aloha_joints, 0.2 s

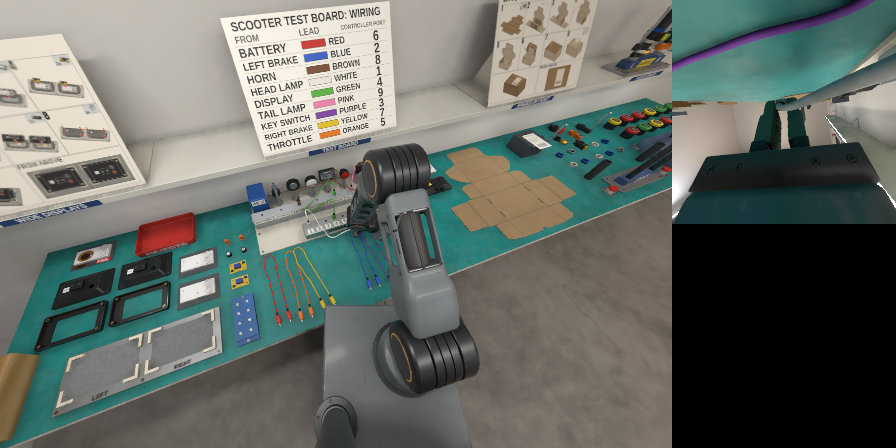R joints -14 50 113 -74 54 -22, 478 -45 854, 16 -76 -63, 98 20 1, 12. Torso joints 542. Base. Head 0 55. Camera 12 167 1559, 57 0 -82, 0 -100 0
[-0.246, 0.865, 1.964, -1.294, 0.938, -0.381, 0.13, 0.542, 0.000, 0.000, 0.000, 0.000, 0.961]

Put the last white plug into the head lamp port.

[-0.209, 0.792, 1.931, -1.033, 0.896, -0.530, 0.00, 0.542, 0.000, 0.000, 0.000, -0.002, 0.959]
